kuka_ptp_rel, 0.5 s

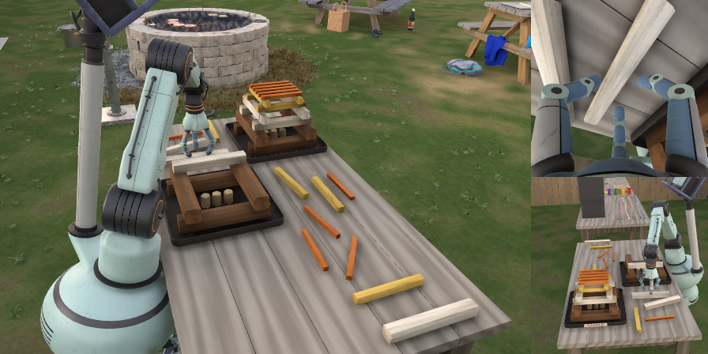R joints -51 22 93 -12 57 164, 333 392 53, 0 0 -100, -29 -96 0, 59, tips 0 -38 146, 33 19 146, -32 19 146. Torso joints 80. Base. Camera -246 -858 763, 49 70 -52, 82 -57 2

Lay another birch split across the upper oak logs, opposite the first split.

PTP_REL {A1 0.51, A2 2.07, A3 1.60, A4 -0.47, A5 -3.70, A6 0.41}
GRIP(37.7)
SET_thumb({thumb_x 0.0, thumb_y 6.6, thumb_z 0.2})
SET_index({index_x -9.4, index_y -5.5, index_z 0.0})
SET_middle({middle_x 10.3, middle_y -5.4, middle_z 0.2})
